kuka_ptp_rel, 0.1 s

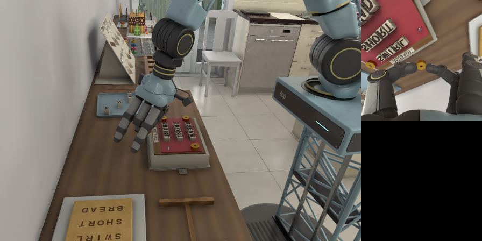R joints 19 26 21 127 -39 20 -14, 628 -18 102, 22 -5 -97, 64 76 10, 18, tips 0 -23 158, 30 105 172, 0 19 160, -30 98 176. Torso joints 532. Base. Camera 728 715 545, -23 -84 -48, -97 23 7

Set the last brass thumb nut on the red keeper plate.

PTP_REL {A1 -3.39, A2 -1.21, A3 -1.46, A4 1.86, A5 -2.23, A6 0.14, A7 7.45}
GRIP(3.3)
